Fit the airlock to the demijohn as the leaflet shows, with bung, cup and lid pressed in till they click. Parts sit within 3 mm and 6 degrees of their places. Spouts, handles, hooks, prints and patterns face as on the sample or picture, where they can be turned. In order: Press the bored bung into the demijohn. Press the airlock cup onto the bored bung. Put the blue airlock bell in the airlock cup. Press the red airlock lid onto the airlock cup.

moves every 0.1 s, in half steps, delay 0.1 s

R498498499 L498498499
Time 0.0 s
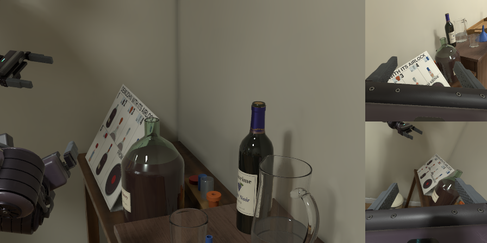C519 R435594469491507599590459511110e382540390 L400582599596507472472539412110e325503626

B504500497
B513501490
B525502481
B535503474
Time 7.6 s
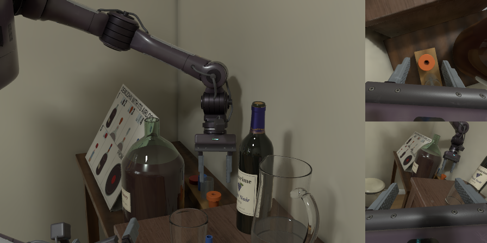C519 R464625457511507599591459493110e396571390 L522650561499594465400500502061e455551592

hold
hold
hold
hold
L496498499
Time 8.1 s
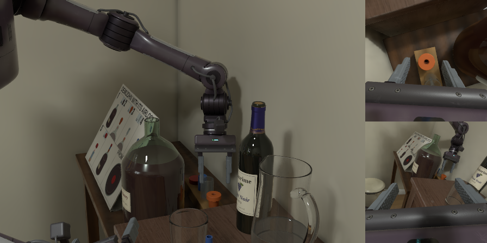C519 R464625457511507599591459493110e396571390 L522650562500594465400500502061e455551592

L494496499
hold
hold
hold
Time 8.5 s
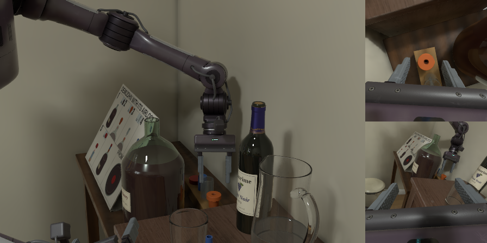C519 R464625457511507599591459493110e396571390 L521650562500594465400500502061e455551592

L496518499
L496538499502500500500
L496542499
L496534499500500500500
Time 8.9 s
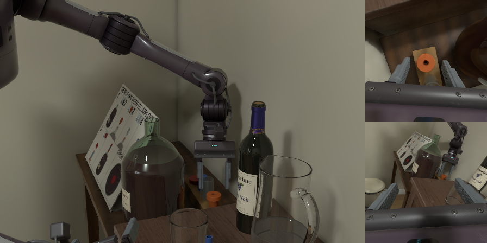C519 R464625457511507599591459493110e396571390 L521656561499594466400500502061e456553589

L496526501
L496516501e508506473
L496506499e506502483
L496500499e504502488
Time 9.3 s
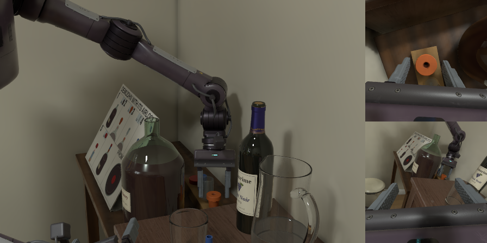C519 R464625457511507599591459493110e396571390 L521661561499594466400500502061e458555582

Le505502491
L496498501500500500460
L496496501500500500460
L494498499500500500460
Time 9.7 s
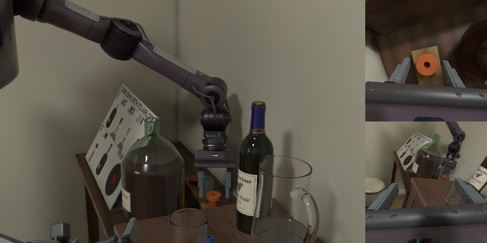C519 R464625457511507599591459493110e396571390 L521661562499594466400500502061e458555581

L494498499500500500460
L494498499500500500460
L496498499500500500490
L496496501500500500490
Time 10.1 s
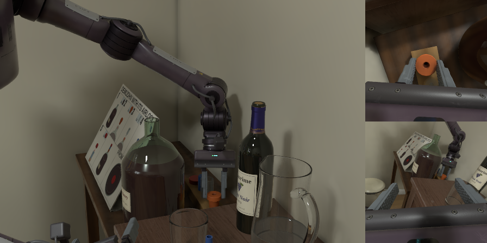C519 R464625457510507599591459493110e396571390 L521661561499594466400500502039e458555581

L496486501500500500490
L496474501
L494462501e497474538
L494458501e499468538
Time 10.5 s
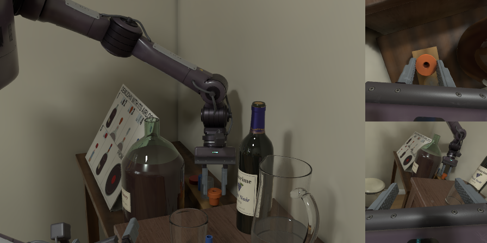C519 R464625457510507599591459493110e396571390 L521658561499594466400500502039e457553584

L496464501e501474522
L496474499e503482508
L496486499
hold
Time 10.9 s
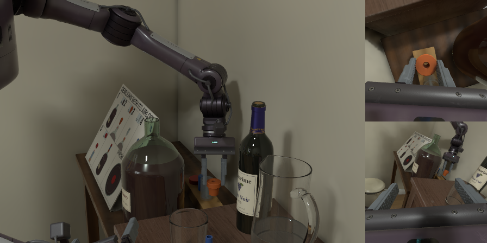C519 R464625457511507599591459493110e396571390 L521651561499594466400500502039e457547592

hold
L496476499500498500500
L496448499500494500500
L494424501500488500500
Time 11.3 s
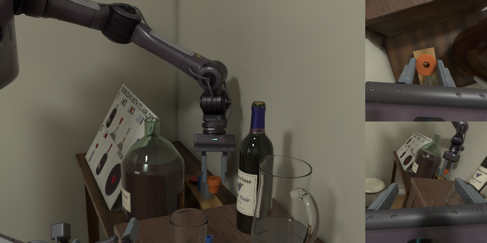C519 R464625457510507599591459493110e396571390 L521648561499594466400500500039e456546594

L490410501500482500500
L484402500500478500500
L478400501500476500500
L472400500498474500500
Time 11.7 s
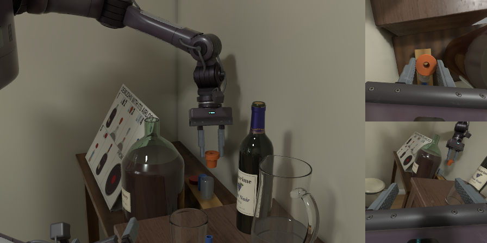C519 R464625457510507599591459493110e396571390 L519628561505594467401500486039e450538606

L468402497498472500500
L460406496500468502500
L454412495500466502500
L448420497500464500500
